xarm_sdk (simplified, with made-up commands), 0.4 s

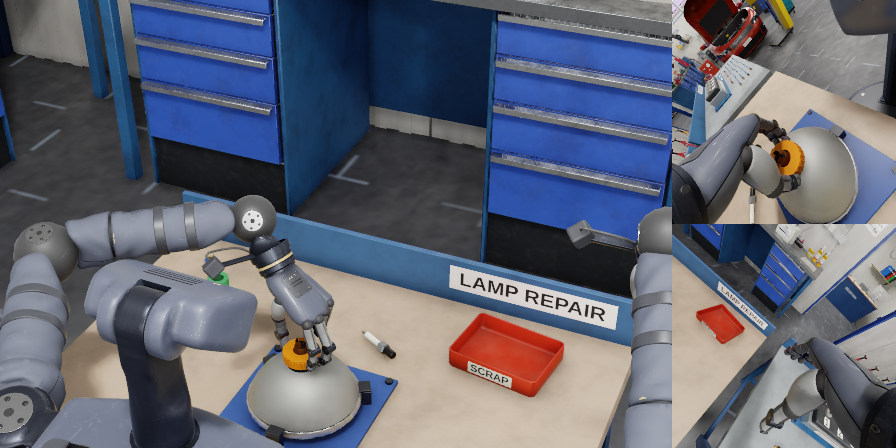R 450 -500 320, 0 0 -100, 100 0 0, 96, tips 15 -12 123, 21 106 124, 4 106 125, -13 107 122, -28 104 102. L 462 -2 121, 0 1 -100, 41 91 1, 49, tips 15 -13 124, 24 -76 125, 5 -78 125, -10 -41 56, -22 -42 51. Camera -761 -522 1251, 78 29 -56, 33 -94 -3
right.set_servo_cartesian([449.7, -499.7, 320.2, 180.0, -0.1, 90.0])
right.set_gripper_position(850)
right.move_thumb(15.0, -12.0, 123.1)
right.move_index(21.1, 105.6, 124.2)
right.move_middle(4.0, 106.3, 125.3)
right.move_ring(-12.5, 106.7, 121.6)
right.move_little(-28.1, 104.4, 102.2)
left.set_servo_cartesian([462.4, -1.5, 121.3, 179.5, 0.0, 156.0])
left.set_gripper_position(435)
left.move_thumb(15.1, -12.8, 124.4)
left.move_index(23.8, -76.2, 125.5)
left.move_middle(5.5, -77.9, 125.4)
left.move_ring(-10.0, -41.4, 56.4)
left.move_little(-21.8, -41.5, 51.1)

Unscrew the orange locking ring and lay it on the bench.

right.set_servo_cartesian([450.3, -499.3, 320.4, 180.0, 0.0, 90.1])
left.set_servo_cartesian([464.1, -0.1, 121.5, 180.0, -0.1, 198.8])
left.set_gripper_position(303)
left.move_thumb(18.5, -55.1, 111.2)
left.move_index(21.1, -52.5, 119.5)
left.move_middle(5.9, -54.2, 117.1)
left.move_ring(-10.2, -43.6, 55.2)
left.move_little(-21.5, -41.5, 51.1)
